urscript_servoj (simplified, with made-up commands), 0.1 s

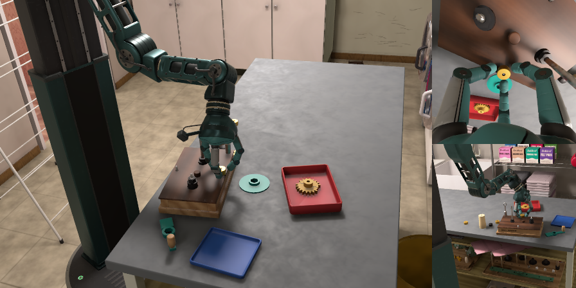R joints -13 19 74 -38 -81 -105, 510 29 68, -1 0 -100, -50 86 1, 33, tips 0 -25 152, 21 12 153, -21 12 152. Torso joints 821. Base. Camera 1213 -666 747, -61 59 -52, 73 68 -7
servoj([-0.2204, 0.3274, 1.2866, -0.6621, -1.4154, -1.8412])
rq_move(199)
set_thumb([0.000, -0.025, 0.152])
set_index([0.021, 0.012, 0.153])
set_middle([-0.021, 0.012, 0.152])
set_torso([0.821])
set_base([0.000, 0.000, 0.0000])

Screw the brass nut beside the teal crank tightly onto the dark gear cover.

servoj([-0.1720, 0.2254, 1.4355, -0.4804, -1.1465, -2.3395])
rq_move(198)
set_index([0.021, 0.013, 0.152])
set_middle([-0.021, 0.013, 0.152])
